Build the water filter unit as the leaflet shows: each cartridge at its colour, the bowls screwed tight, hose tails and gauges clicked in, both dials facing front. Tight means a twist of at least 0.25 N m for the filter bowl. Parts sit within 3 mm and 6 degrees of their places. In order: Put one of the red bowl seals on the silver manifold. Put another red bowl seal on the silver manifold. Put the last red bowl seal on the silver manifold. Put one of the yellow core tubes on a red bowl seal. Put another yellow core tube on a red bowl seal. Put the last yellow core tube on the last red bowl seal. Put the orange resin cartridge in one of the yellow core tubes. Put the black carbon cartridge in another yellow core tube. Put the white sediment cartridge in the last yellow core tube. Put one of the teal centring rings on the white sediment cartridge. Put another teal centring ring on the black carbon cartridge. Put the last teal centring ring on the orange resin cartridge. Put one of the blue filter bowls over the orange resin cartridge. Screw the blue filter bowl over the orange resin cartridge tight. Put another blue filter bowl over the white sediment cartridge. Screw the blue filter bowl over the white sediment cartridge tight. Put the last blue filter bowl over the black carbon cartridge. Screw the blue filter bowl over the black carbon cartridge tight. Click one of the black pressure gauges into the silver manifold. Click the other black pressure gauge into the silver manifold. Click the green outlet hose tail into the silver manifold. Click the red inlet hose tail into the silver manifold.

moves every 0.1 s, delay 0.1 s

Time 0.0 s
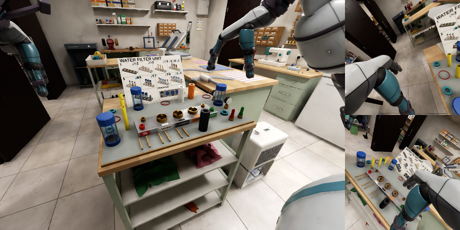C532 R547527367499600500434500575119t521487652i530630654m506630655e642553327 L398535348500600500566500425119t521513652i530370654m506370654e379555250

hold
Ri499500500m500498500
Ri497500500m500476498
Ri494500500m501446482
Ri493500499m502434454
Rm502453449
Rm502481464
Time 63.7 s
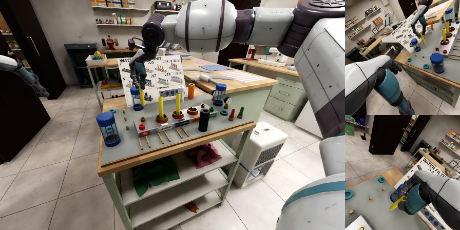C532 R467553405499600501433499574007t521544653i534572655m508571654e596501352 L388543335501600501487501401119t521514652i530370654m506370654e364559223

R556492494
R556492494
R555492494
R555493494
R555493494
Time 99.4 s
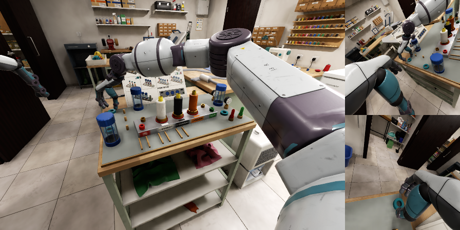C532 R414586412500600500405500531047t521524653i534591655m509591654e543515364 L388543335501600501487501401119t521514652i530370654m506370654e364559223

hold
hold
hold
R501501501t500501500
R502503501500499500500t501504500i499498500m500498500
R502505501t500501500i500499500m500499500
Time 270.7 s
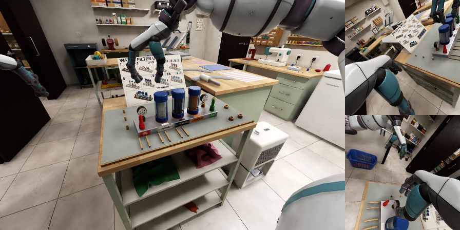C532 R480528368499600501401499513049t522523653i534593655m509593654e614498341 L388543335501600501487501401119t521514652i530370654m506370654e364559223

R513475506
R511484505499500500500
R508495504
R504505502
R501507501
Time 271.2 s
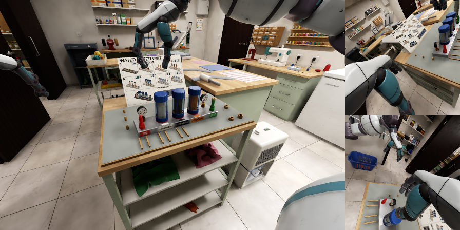C532 R484523370499600500401499513049t522523653i534593655m509593654e616498340 L388543335501600501487501401119t521514652i530370654m506370654e364559223

R500504500
hold
hold
hold
hold
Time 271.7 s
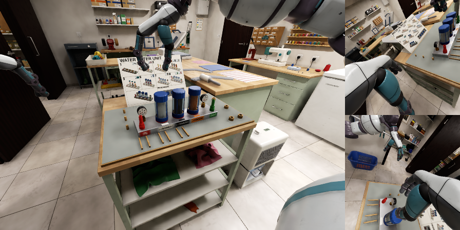C532 R485524370499600500401499513049t522523653i534593655m509593654e616499340 L388543335501600501487501401119t521513652i530370654m506370654e364559223

hold
hold
hold
hold
hold
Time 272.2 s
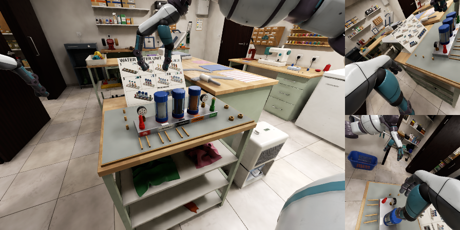C532 R484524370499600500401499513049t522523653i534593655m509593654e616498340 L388543335501600501487501401119t521514652i530370654m506370654e364559223

done
